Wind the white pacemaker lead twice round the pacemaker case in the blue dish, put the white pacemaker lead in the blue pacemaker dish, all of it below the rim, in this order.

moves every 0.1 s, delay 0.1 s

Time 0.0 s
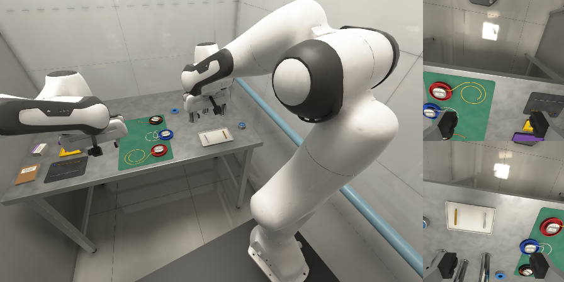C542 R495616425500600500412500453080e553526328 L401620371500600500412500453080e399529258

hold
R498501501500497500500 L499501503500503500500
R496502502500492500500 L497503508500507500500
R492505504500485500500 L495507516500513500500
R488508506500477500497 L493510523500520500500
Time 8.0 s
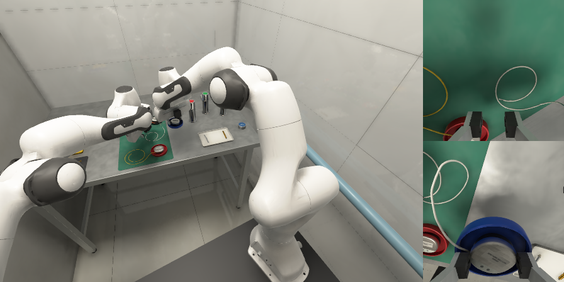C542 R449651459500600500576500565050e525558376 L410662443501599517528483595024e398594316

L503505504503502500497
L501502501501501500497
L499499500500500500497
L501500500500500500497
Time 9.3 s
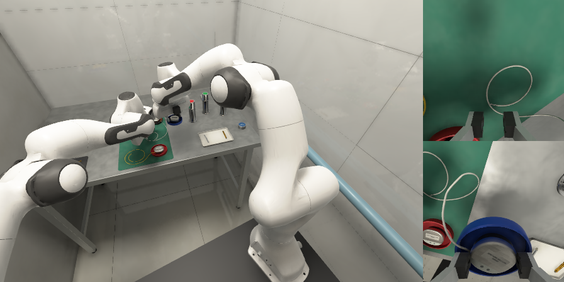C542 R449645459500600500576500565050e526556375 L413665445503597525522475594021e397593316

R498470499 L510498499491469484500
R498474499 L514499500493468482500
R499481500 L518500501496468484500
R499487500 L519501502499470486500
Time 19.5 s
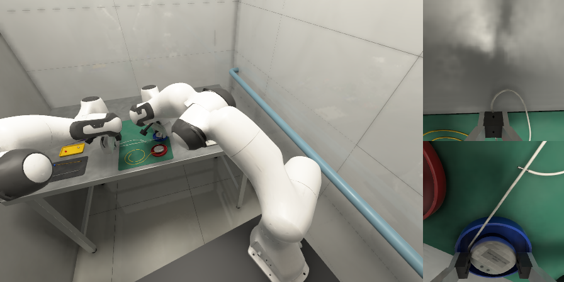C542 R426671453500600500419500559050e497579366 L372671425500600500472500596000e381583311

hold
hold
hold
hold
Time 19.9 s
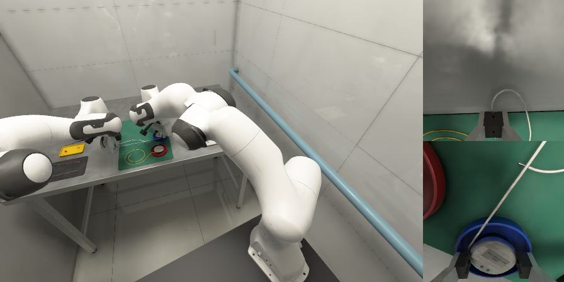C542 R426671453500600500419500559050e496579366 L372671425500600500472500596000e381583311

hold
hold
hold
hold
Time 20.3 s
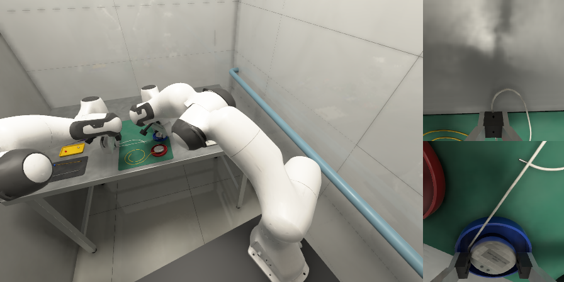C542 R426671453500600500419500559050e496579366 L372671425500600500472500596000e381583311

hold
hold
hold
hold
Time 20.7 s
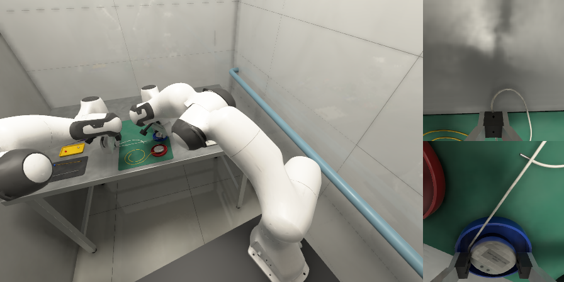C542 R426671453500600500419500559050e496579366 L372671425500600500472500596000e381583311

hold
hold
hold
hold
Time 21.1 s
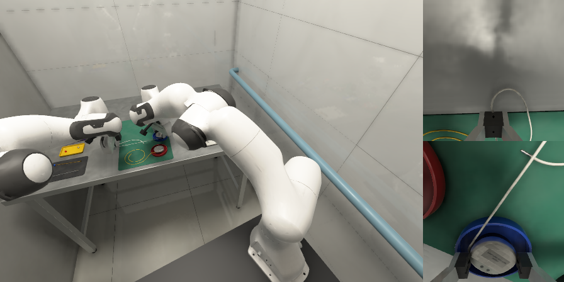C542 R426671453500600500419500559050e496579366 L372671425500600500472500596000e381583311

hold
hold
hold
hold
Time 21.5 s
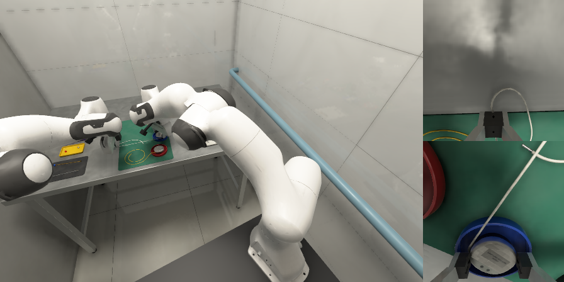C542 R426671453500600500419500559050e496579366 L372671425500600500472500596000e381583311

L498500499
hold
L497500499
hold
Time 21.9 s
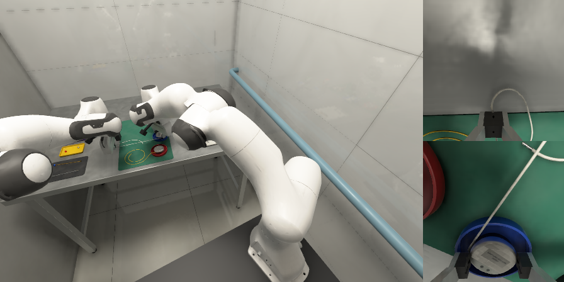C542 R425671453500600500419500559050e496579366 L372671425500600500472500596000e381583311

hold
hold
hold
hold
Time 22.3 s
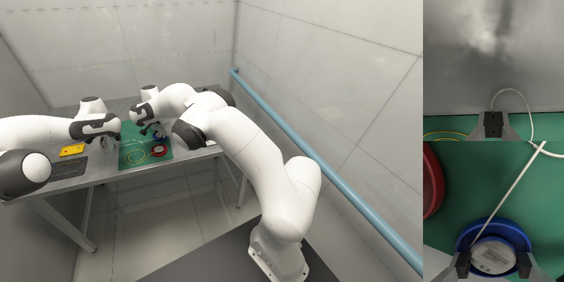C542 R425671453500600500419500559050e496579366 L371671425500600500472500596000e381582311

hold
hold
R502499501500492500500 L500500501
R502499501500483500500 L503501502500501501500
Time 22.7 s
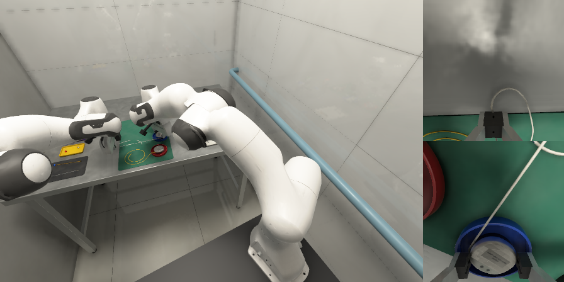C542 R425671453500600500416500555050e497579366 L372671425500600500472500596000e381583311

R502499501500474499500 L506502503500502501500
R501499500500467499500 L507502503500502500500
R500499500500463500500e502499502 L508502504500503500500
R501499500500462500500 L509502504500503500500
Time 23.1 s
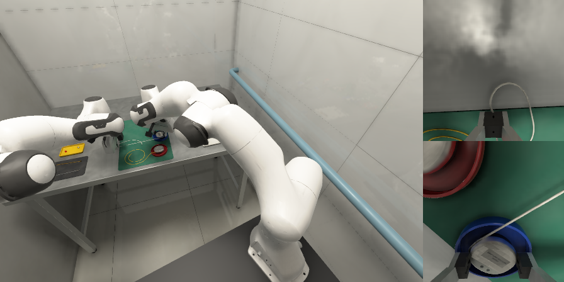C542 R426671453500600500401500510050e498578367 L375671426500600500475500597000e383585312

R501499500500463500500 L508502504500502500500
R500499500500465500500 L508502503500502500500
R500499500500472500500 L507502502500502500500
R500499500500481500500 L504501502
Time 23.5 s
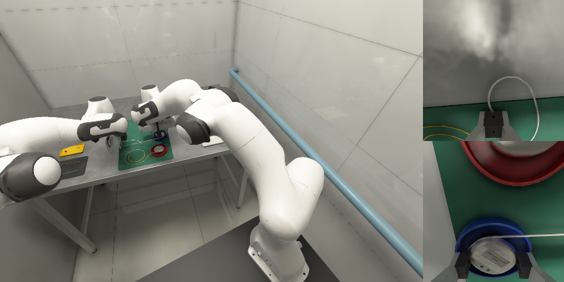C542 R426671454500600500409500459050e500578369 L378672428500600500479500598000e384587313

R500499500500490500500
L501501501
hold
L501500500
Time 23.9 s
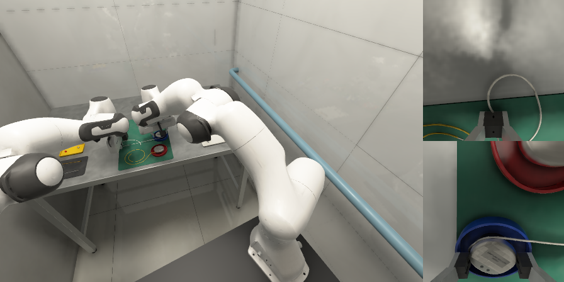C542 R426671453500600500413500451050e500578370 L379673429500600500479500598000e385588313

R500499500
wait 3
R500500500500500500510
R500500500500500500507
hold
hold
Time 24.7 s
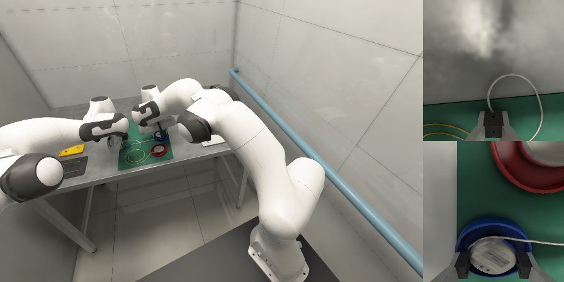C542 R426671454500600500413500451050e500578370 L379673428500600500479500598000e385588313

hold
hold
R500500500
R500498500
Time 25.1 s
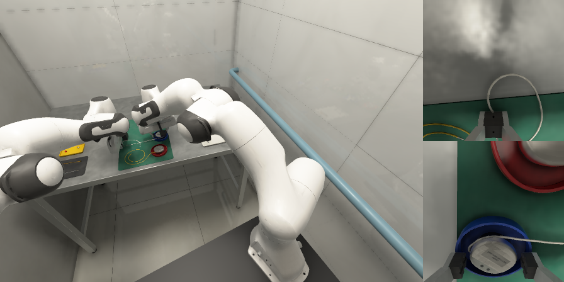C542 R426671454500600500413500451057e500578370 L379672428500600500479500598000e385588313

R500497500500497500500
R500497500500488500500
R501498500500476500495
R501499500500464500500
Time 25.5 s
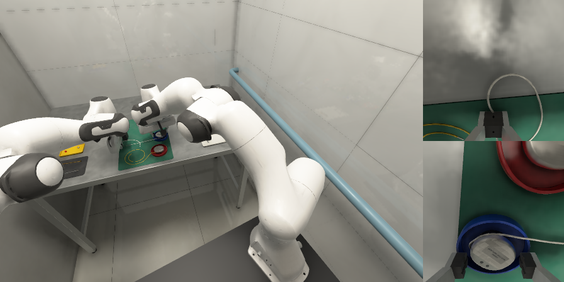C542 R426670454500600500420500440052e501577370 L379673428500600500479500598000e385588313

R500499500500456500500
R499500500500452500500
R500500500500452500500
R500500500500453500500
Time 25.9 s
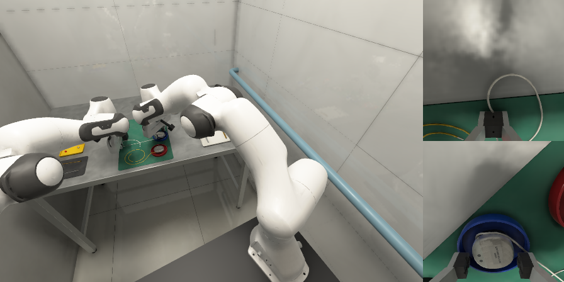C542 R426670454500600500478500403052e504576373 L379673428500600500479500598000e385588313

R500500500500457500500
R500501500500468500500
R500501500499480501500
R500502500499491501500
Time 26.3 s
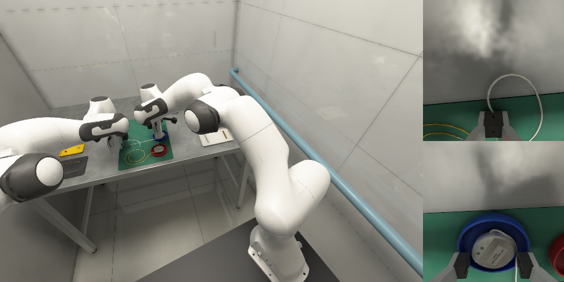C542 R426670454501600501532500405052e506576375 L379672428500600500479500598000e385588313

R501503500
R500504499
hold
R500501500
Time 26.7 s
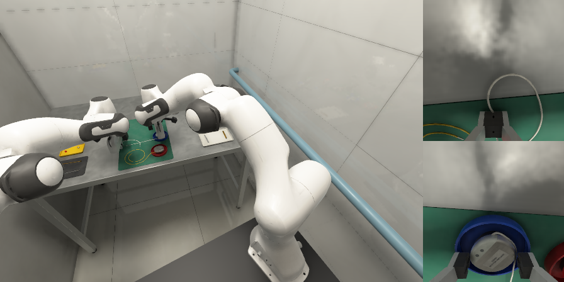C542 R426671453500600500539500408052e507577376 L379672428500600500479500598000e385588313

R500500500
hold
hold
R500500500500500500486
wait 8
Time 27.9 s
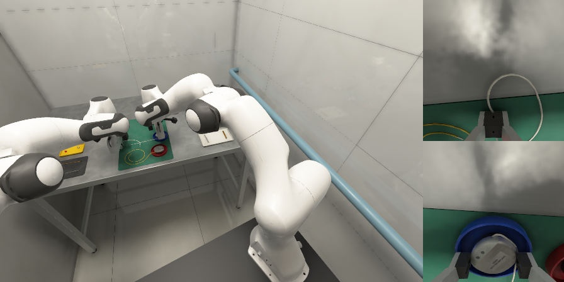C542 R426671453500600500539500408050e506577376 L379672428500600500479500598000e385588313

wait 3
R500500500500493500500 L501500500500501500500
R500500500500484500500 L502500501
R501500501500475500500 L504501502500501500500
R500500501500469500500 L505501503500502500500
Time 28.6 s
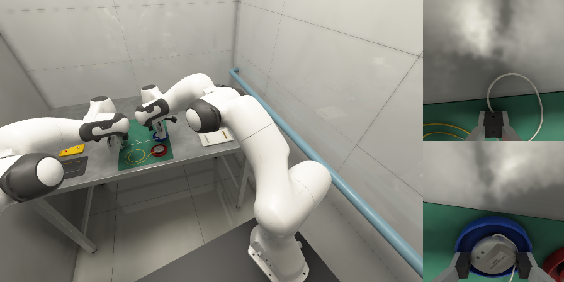C542 R426671453500600500550500413049e507577376 L379672429500600500480500598000e385588313

R500500500500465500500 L506501503
R500500500500463500500 L506501503500502500500
R501500500500463500500 L507501503
R501500500500464500500 L506502503500502500500
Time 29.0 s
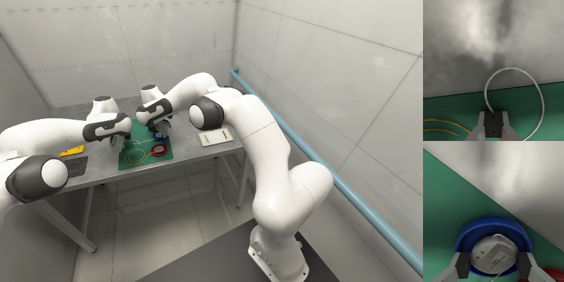C542 R426671454500600500591500458049e510578379 L383673430500600500483500599000e387591314

R501500500500464500500 L506501503
R501500501500466500500 L506501504500501500500
R501500501500473500500 L505500503500501501500
R501500501500482500500 L503501501
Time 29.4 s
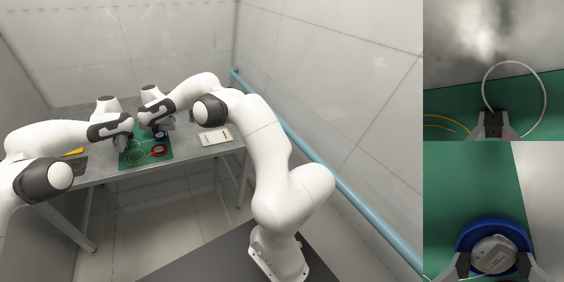C542 R426671454500600500599500511049e512578381 L386673432500600500485500599000e388594315

R501500500500491500500 L501500501500501500500
hold
hold
hold
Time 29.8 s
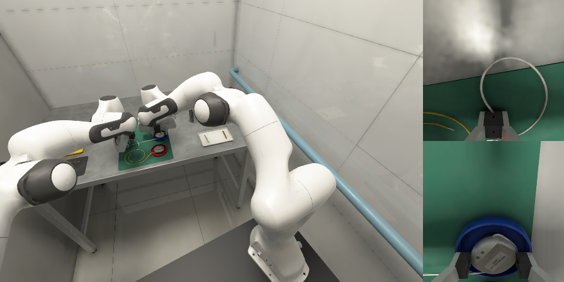C542 R426671453500600500597500523049e512578381 L386673432500600500486500599000e389595315

L500500500
R501500500500500500510 L501501501
R501500500500500500508
hold
hold
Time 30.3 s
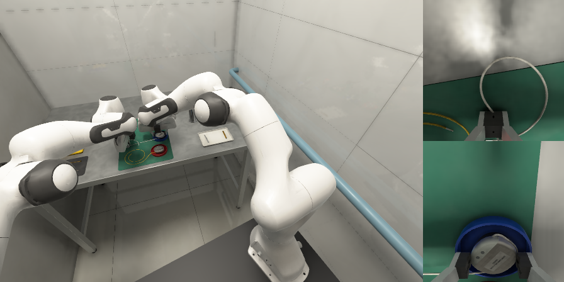C542 R426671453500600500597500523049e512578381 L386674433500600500486500599000e389595315

hold
hold
hold
R499499500
R500497500500502500500 L500501500
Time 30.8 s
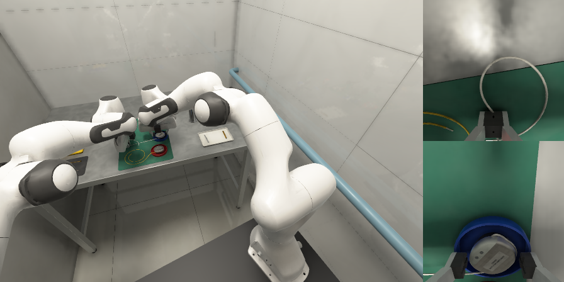C542 R426671454500600500597500523057e512578381 L387674433500600500486500599000e389595315

R500496500500509500500
R500497500500519500494
R500499500499531500500
R500500500500541500500 L500501500
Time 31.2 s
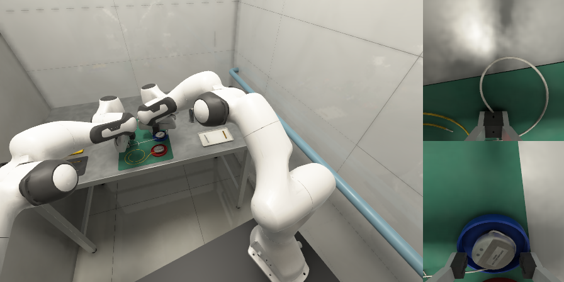C542 R426670454500600500600500494057e511577380 L387674433500600500486500599000e389596315

R500500500500545500500 L500501500500502500500
R499499499500546499500e490498491 L500501500500504500500
R500499501500545499500 L501500500500508500500
R499499500501542500500 L501501500500512500500
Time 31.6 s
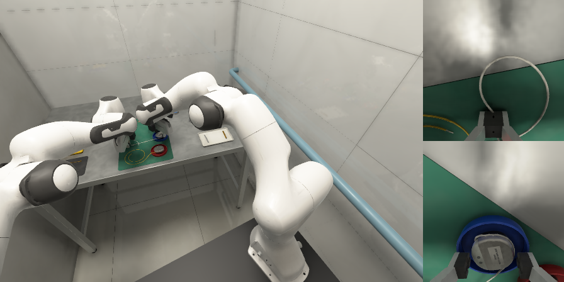C542 R426670454500600500571500429051e508577377 L387674433500600500493500600000e389596315

R501500500501534500500 L501501501500515500500
R500501499500523500500 L500501500500517500500
R499502500500511500500 L500501500500518500500
R501503501 L501500501500517500500e495503500
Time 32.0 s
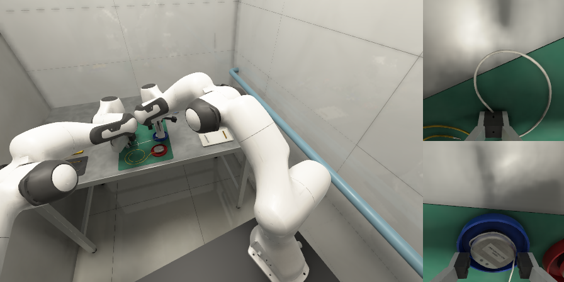C542 R426670454500600500538500408051e506576375 L387675433500600500519500598000e389597316

R500503499 L501501500500515500500
R499503499 L500501500500513500500
R500503500 L501501501500509500500
L499501501500505500500
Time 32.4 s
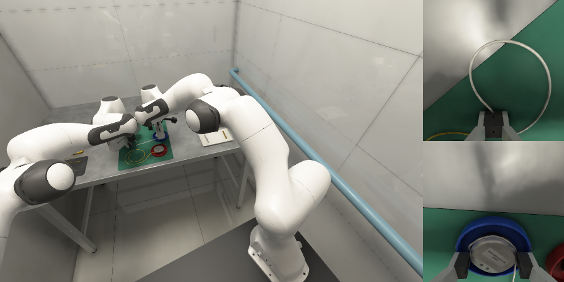C542 R426671453500600500539500408051e506577375 L387675433500600500537500593000e387598315

R500500500
hold
hold
hold
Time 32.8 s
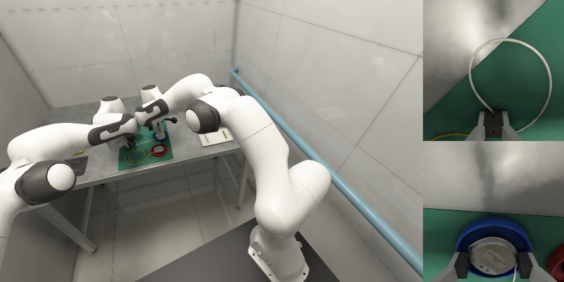C542 R426671454500600500539500408051e506577376 L387675433500600500540500592000e387598316

hold
hold
hold
hold
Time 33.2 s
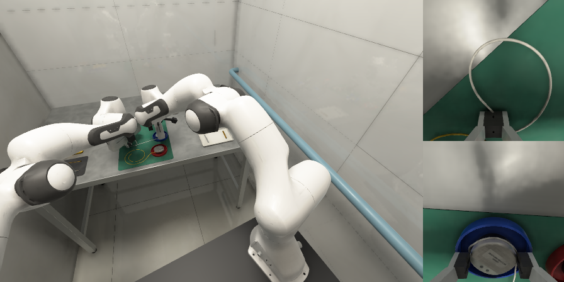C542 R426671454500600500539500408051e506577376 L387675433500600500540500592000e387598316

hold
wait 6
R500500500500500500487 L500501500500501500510
L500501500500501500507
hold
